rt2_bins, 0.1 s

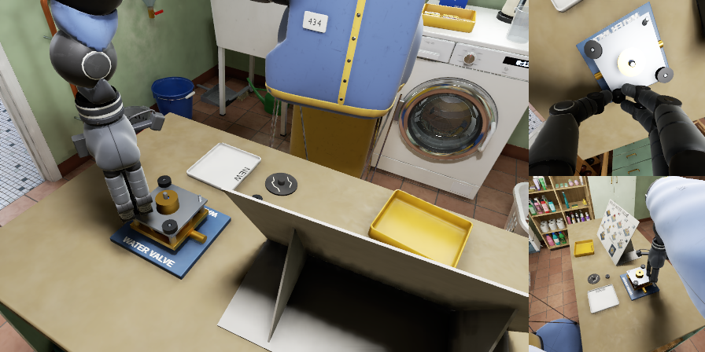R 758 -207 96, -1 0 -100, 61 79 0, 13, tips 0 -19 176, 15 16 178, -15 18 178. Camera 1090 161 552, -71 -25 -66, -36 93 3

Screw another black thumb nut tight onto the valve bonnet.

0 128 129 128 128 128 95 255 128 128 128 128 128 128 128 128 128
